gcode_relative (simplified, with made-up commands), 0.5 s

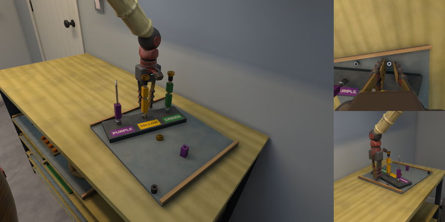R 713 -122 43, 0 1 -100, 92 -38 -1, 23. Base. Camera 107 -547 496, 74 40 -54, 51 -85 8

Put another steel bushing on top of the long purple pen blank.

G91 G1 X-0.4 Y0.3 Z-8.2 A-0.1 B0.0 C0.0 S8.2
